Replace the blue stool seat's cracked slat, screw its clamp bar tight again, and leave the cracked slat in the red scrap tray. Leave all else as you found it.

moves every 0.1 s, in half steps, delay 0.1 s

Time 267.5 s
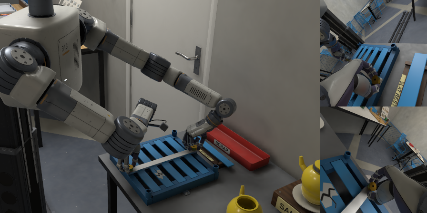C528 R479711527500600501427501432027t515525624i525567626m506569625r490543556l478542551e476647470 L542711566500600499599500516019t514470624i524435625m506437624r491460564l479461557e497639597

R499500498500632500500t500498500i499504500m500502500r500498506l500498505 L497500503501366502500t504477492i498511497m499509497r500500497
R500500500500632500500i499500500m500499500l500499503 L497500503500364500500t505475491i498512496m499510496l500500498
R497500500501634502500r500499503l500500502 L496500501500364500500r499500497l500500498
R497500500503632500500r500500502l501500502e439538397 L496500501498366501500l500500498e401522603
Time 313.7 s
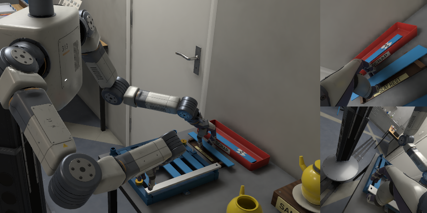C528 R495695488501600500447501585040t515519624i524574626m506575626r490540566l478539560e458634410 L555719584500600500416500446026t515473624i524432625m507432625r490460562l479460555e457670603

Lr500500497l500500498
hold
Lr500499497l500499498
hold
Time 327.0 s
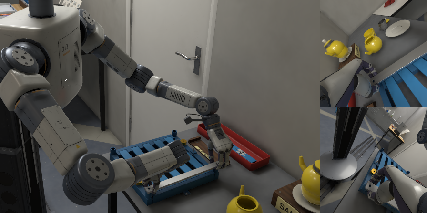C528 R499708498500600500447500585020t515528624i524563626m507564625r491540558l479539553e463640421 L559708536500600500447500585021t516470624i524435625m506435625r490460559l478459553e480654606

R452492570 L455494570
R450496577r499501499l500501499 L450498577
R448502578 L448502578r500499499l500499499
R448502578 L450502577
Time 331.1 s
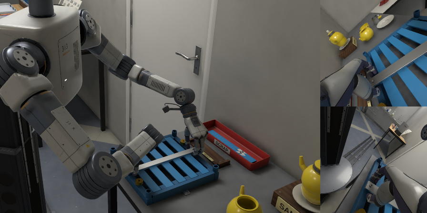C528 R480715528501600500447501585038t515520624i524573626m506574625r490541563l479539557e465650436 L540715566500600500447500585038t515480624i524427625m506427625r490459563l479461556e461653630

Rr500500502l500500502 Lr500500502l500500502
Lr500500502
Rr500499501
Rr500499501 Lr500501501l500499501
hold
R500496500r500500501 L500494500
R500486500 L500486500
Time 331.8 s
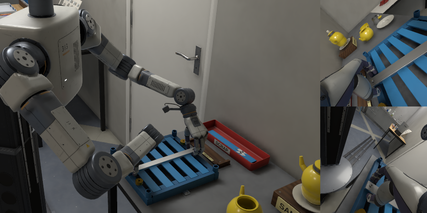C528 R480714528501600500447501585038t515520625i524573626m506574625r490540566l479539559e465650436 L540715566500600500447500585038t515480624i524427625m506427625r490460566l478461559e461653630

R502476496 L498474504
R508466488 L493464511
R518466472t500499500i500501500m500501500 L486464527t500501500i500499500m500499500
R530476451 L472474547
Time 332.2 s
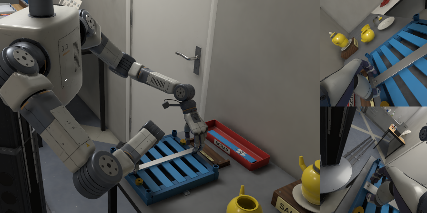C528 R481709525501600500447501585038t515520625i524574626m506574625r490540566l479539559e466647433 L539709568500600500447500585038t515480624i524427625m506426625r490460566l478461559e460650633

R536488438 L465488561
R538498436501500502500 L462498564
R530506449 L470504551
R521510469 L482510534
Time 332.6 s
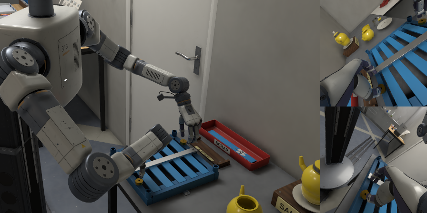C528 R488708514500600500447500585040t515519624i524574626m506575625r490540566l479539559e464644426 L533708579500600500447500585040t515480624i524426625m506426625r490460566l478461559e454644642

R510510487 L492510515
hold
hold
hold
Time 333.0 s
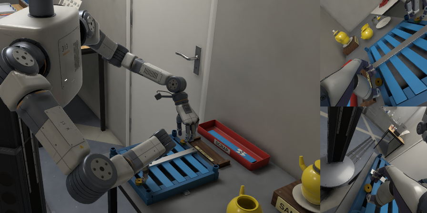C528 R489709512500600500447500585040t515519624i524574626m506575625r490540566l479539559e463644426 L532709581500600500447500585040t515480624i524426625m506426625r490460566l478461559e452644643

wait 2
R500506500t500501500i500499500m500499500 L500506500t500497500i499501500m500501500
R500514500 L500514500t501490499i499504500m500504499r500500498l501500499
R498524501 L500524500t500496500i499501500m500502500r500499500l501500500
R500528500t500506500i500493500m500494500 L502528499t500490498i500505499m500505499r500499498l501500498
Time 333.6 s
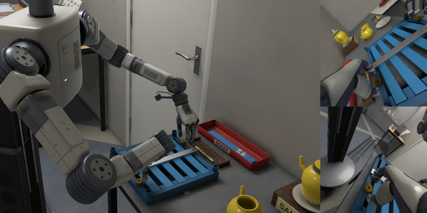C528 R489711512500600500447500585038t515520624i524574626m506574625r490540566l479539559e463645427 L532711581500600500447500585031t516474624i523428625m506428624r490460565l479461559e452645642

R500524500t501502500i500498500m500499500 L500524500t499499501i500508501m500508501r500500501l500500501
R500516500t501510498i499495499m500495499r500500498l500500499 L500516500i500509501m500509501
R500508500t500505500i500493500m500495500r499500500l501500500 L500510500t500498500i500499500m500501500r500500501l500500501
R500504500i500495500 Lt501493498i500498499r500500498l500500498
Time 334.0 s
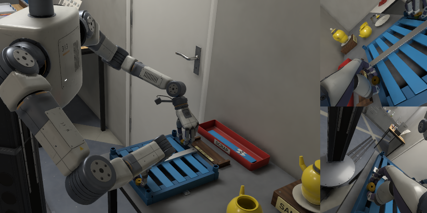C528 R489715512500600500447500585025t515528624i524567625m506568625r490540565l479539559e463647428 L532715581500600500447500585023t515473624i523435626m506435625r490460566l479461559e452646641

Rt500496501i500501500m500495500r500500501l500500501 Lt501486497i500503499m500503499r500500497
Rt501503499i499497499m500498499 Li500506499m500506499r500500497l501500497
Rt501512497i499492498m500496498r500500498l500500498 Li499508498m500508498r500500497
Rt502521494i499487497m499492497r500500497 Lt500489497l501499498
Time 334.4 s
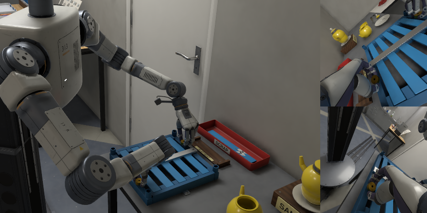C528 R489715512500600500447500585022t515528624i524565625m506564625r490540566l478539559e462647428 L532715581500600500447500585020t515469624i524434625m506434625r490460562l479461556e452646641

Rt501516496i499490498m499494498l501500497 Lt501487496i499507498m500507497r500499498l500499498
R500496500r500500497l501501497 L500496500t501485495m500507497r500499498
R500488500m500495498r500500497 L500488500t501484495i499508498m500508497r500499498l500499498
R498476504t502515496i498491497r500500497l500500498e509486495 L503476497
